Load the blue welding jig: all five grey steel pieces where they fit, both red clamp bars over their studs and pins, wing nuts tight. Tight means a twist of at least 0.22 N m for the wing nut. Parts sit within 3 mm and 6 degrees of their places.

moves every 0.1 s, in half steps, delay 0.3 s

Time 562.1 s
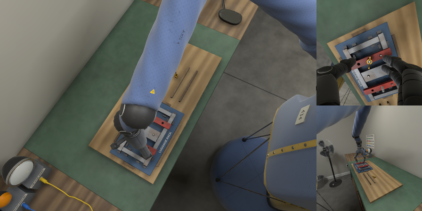C568 R469729306500600500445500584073t500451677i515547678m485547678e526588385

R471496513
R465498516
R467498518
R465496522502498500500
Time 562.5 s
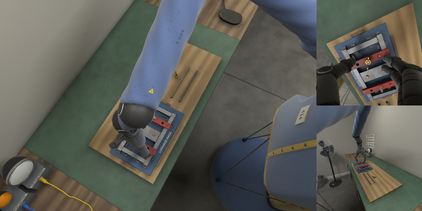C568 R467728307500600500445500584073t500452677i515547678m485547678e526588385

R465496526
R476498533
R490498542
R512498543t500503500
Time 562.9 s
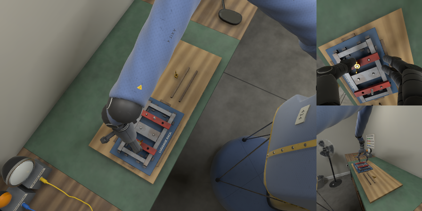C568 R459728312500600500444500583074t500450677i515547678m485547678e526589385

R528498535t500504500
R543498518500498500500
R548498496e511490513
R541500476
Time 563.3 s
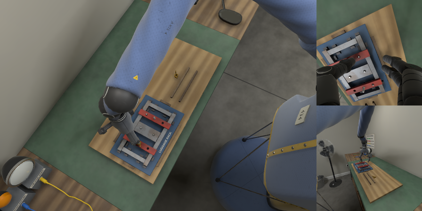C568 R458728319500600500445500583074t500450677i515547678m485547678e527589389

R530500461
R510500454t500497500
R492498454t500496500
R474500463500498500500t500495500
